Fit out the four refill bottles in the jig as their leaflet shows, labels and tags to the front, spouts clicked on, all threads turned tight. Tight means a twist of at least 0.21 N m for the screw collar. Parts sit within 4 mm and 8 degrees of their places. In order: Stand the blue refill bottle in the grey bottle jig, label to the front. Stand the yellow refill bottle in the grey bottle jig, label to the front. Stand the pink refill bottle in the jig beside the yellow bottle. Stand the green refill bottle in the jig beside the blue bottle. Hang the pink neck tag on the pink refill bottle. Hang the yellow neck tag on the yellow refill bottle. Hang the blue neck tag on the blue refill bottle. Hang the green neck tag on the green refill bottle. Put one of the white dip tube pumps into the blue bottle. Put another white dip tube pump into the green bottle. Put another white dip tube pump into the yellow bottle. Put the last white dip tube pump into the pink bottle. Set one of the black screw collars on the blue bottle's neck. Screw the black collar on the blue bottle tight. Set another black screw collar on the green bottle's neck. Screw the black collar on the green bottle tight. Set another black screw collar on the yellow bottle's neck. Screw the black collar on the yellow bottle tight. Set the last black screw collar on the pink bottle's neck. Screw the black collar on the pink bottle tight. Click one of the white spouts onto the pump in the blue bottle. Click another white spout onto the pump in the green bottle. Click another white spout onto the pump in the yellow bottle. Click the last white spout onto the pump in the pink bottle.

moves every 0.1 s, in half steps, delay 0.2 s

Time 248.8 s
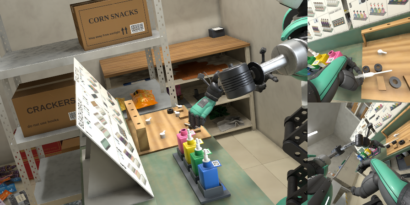C520 R595631614529501404404500471051t515514624i524580626m506580625r490540566l479539560e687648654 L512658597486597521584501554001t514465624i518443625m506456566r490460558l479460553e545592519

L473420455437558476500m500499498r499499499l500499498
L474420456432560482500
L476422456431560489500
L480422454432558497500t504485495r500499499e503452507
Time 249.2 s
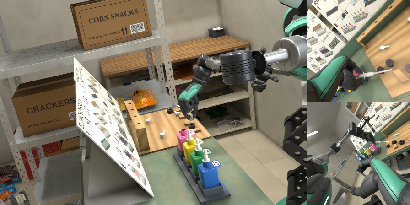C520 R595631614529501404404500471051t515514624i524580626m506580625r490540566l479539560e687648654 L508642586506598483598498520001t515465624i518443625m506456563r490459557l478459551e546580516

L483422451432558503500e507452497
L485426450433556509500e515458488
L485432450435556515500e520468475
L487446456445550518500e524478467
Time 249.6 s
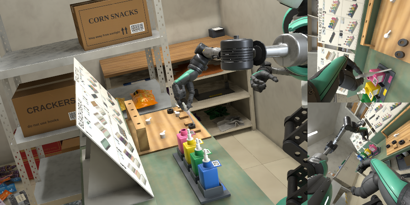C520 R595631614529501404404500471051t515514624i524580626m506580625r490540566l479539560e687648654 L503623574488575435597495477001t515465624i518443625m506455563r490458556l478458551e548569517

L492462462457540517500
L496484474471526514500
L496496484484514508500
L498502494493506503500
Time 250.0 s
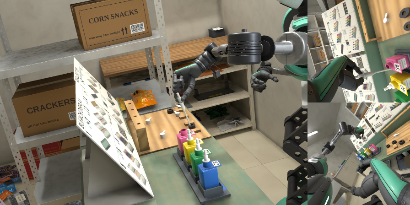C520 R596631614529501404404500471051t515514624i524580626m506580625r490540566l479539560e687648654 L500614566463551423588494453001t515466624i518443625m506455563r490458556l478458551e551566511

hold
L500502500t505485495r500499500
L500500500500500500500
hold
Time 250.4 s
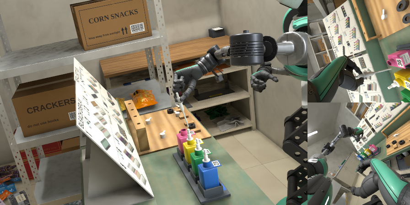C520 R595631614529501404404500471051t515514624i524580626m506580625r490540566l479539560e687648654 L500614565458546422586493450001t516466624i518443625m506455563r490458556l478458551e552567509

hold
L500500500501502504500
L502500499505504507500
L503502497507508512500
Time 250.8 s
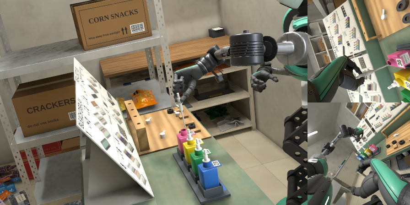C520 R595631614529501404404500471051t515514624i524580626m506580625r490540566l479539560e687648654 L500614565458546422586493450001t518466624i518443625m506455563r490457556l478458551e552567509

L503502497510510515500
L503512497510512515500
L501526497507510512500
L501548497
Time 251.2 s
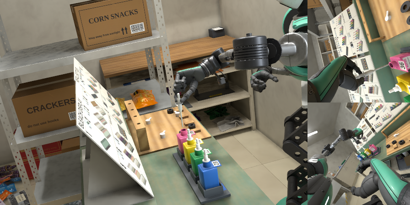C520 R595631614529501404404500471051t515514624i524580626m506580625r490540566l479539560e687648654 L500615564448546428583505444001t518466624i518443625m506455563r490457556l478458551e555569504

Re499500498 L500564500e488532507
L500578500
L500602496500500494500t503485495
L488506498499500498500
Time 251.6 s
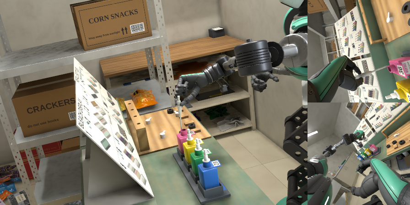C520 R596631614529501404404500471051t515514624i524580626m506580625r490540566l479539560e687648654 L499619565444543430581512442001t513464623i516442625m506455563r490457556l478458551e554572504

hold
hold
hold
hold
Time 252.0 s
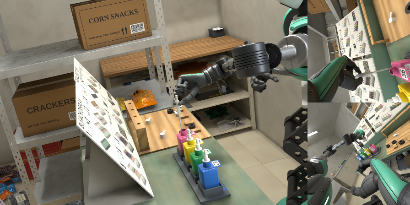C520 R595631614529501404404500471051t515514624i524580626m506580625r490540566l479539560e687648654 L498619566442543430580514442000t513463623i517441626m506455563r490457556l478458551e554574505

hold
L499508496
L499506496
L499504496
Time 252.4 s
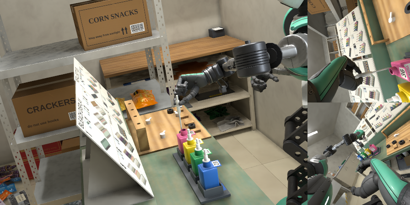C520 R596631614529501404404500471051t515514624i524580626m506580625r490540566l479539560e687648654 L498619566443543430580513442000t513463623i517441626m506455563r490457556l478458551e554574505

L499502498
L499502498
L499500498
L499496498
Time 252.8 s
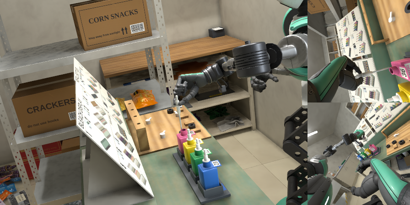C520 R596631614529501404404500471051t515514624i524580626m506580625r490540566l479539560e687648654 L498618565443543430581513442000t514464623i518442626m506455563r490457556l478458551e554573505

L502490499
L504486499t501488496i500514495
L505486496497498499500t501493498i499509497
L506490493496498500500t501494499i500507498
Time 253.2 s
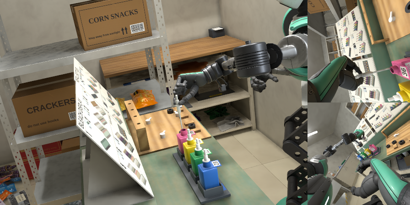C520 R595631614529501404404500471051t515514624i524580626m506580625r490540566l479539560e687648654 L498617565443543430581512442001t515464623i518442626m506455563r490457556l478458551e554573504

L508496493496498500500
Ll500500501
Lt501493498m500500501
hold
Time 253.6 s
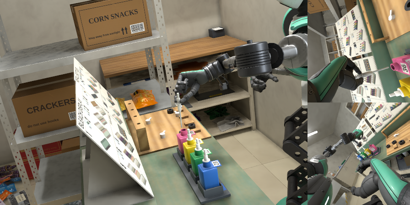C520 R595631614529501404404500471051t515514624i524580626m506580625r490540566l479539560e687648654 L500616564444542428581511443002t514465624i516442626m506455563r490457556l478458551e555573504

hold
L500500500499498498500
L501502502
L499508503499498496500
L499512503499498496500
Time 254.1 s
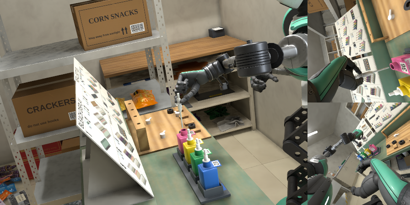C520 R595631614529501404404500471051t515514624i524580626m506580625r490540566l479539560e687648654 L500616564445542428582510443001t514465624i516442626m506455564r490457556l478458552e555573504

L499518503499498496500
L501524502
L502524499e495502509
L502518499
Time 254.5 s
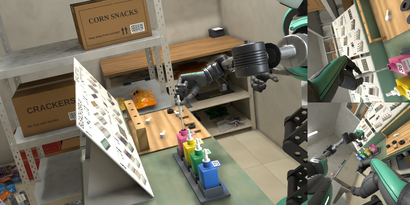C520 R595631614529501404404500471051t515514624i524580626m506580625r490540566l479539560e687648654 L500619564447543427583507444001t514465624i516442626m506455564r490457556l478458552e554573505

L500508500
hold
hold
hold
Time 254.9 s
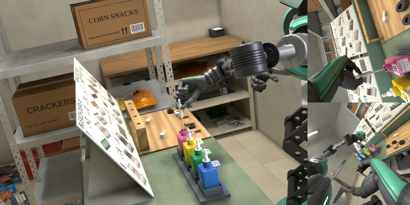C520 R595631614529501404404500471051t515514624i524580626m506580625r490540566l479539560e687647654 L500622564447543427583507444001t514465624i516442626m506455564r490457556l478458552e553573506

L500510500
L500522500
L502540499
L502550499
L502556499
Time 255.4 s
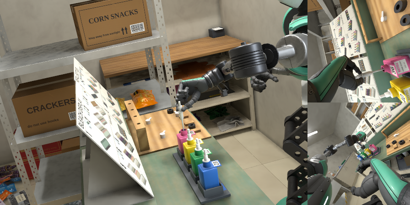C520 R596631614529501404404500471051t515514624i524580626m506580625r490540566l479539560e687647654 L500625564447543427583507444001t514465624i516442626m506455564r490457556l478458552e552574507

L500550500
L501540502503502501500
L501534502t500493498e497524503
L500532500
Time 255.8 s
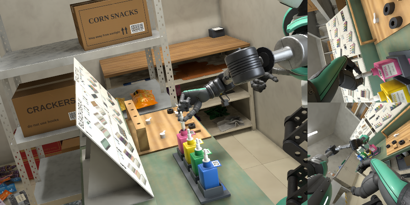C520 R595631614529501404404500471051t515514624i524580626m506580625r490540566l479539560e687647654 L500635564447542427583507444001t514465624i516442626m506455564r490457556l478458552e550578509

L499530498
L500522500
L501514502500500500500
L503508501
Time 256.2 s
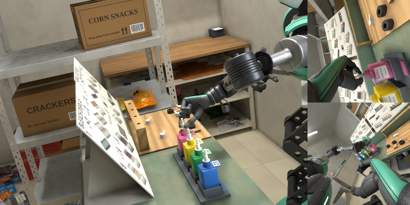C520 R595631614529501404404500471051t515514624i524580626m506580625r490540566l479539560e687648654 L500642564446543427582508444001t513465624i516442626m506455564r490457556l478458552e549582510

hold
hold
hold
Lt501495498i501505498
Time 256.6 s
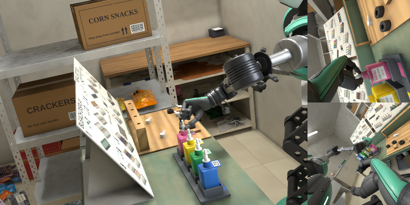C520 R595631614529501404404500471051t515514624i524580626m506580625r490540566l479539560e687647654 L500643565446543427582508444001t513465624i516442626m506455564r490457556l478458552e549583511

L499502498t500498499i500502499
Lt500501500i500499500
L500500500t500502500i500499500
L501496504t500502500i500498500
L506492509t500503500i500497500
L510484513501498497500t500506500i499493500m500501502r500501501l500501501
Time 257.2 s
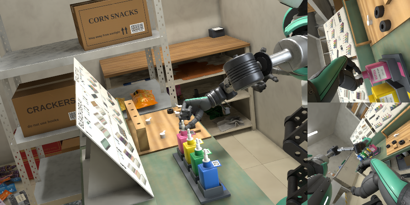C520 R596631614529501404404500471051t515514624i524580626m506580625r490540566l479539560e687647654 L500643564446543427582508444003t513466624i516440626m506455564r490457556l478458552e549583511

L512472519505498496500t501511501i499489500m500502504r500500503l501502503
L510460520509496494500t502510501i499490500m500500503r500502506l500501502
L509454518510496494500m500500507r500501503l501501505
L505458513510494492500m500500506r500503504
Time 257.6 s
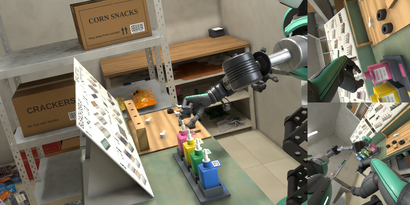C520 R595631614529501404404500471051t515514624i524580626m506580625r490540566l479539560e687648654 L501640567448545427583508445012t513472624i516434626m506456566r490458558l478459553e548583512

L501466508508496493500m500500506r500502503
L500482504505498496500m500500502r500501503l500500502
L500492500m500500501r500500502l500500502
Lm500500501
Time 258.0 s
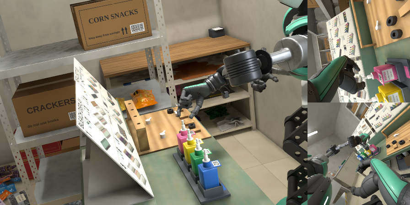C520 R595631614529501404404500471051t515514624i524580626m506580625r490540566l479539560e687648654 L503633570452552429585507448022t515479625i515427626m506457573r490460563l479461557e549580511

Lr500499502
hold
B502498501
B507491505
